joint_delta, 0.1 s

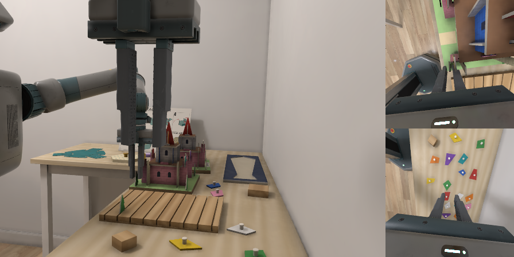R joints 139 57 -125 91 -65 98 -47, 561 -458 288, 0 0 -100, 96 -27 0, 30. L joints 114 44 -118 130 96 -71 -22, 466 207 55, 0 0 -100, 98 -21 0, 18. Torso joints 590. Base. Camera 600 -832 340, 6 99 -11, 100 -6 3

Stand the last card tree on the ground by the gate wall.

L506500504500509496498500 B500500500
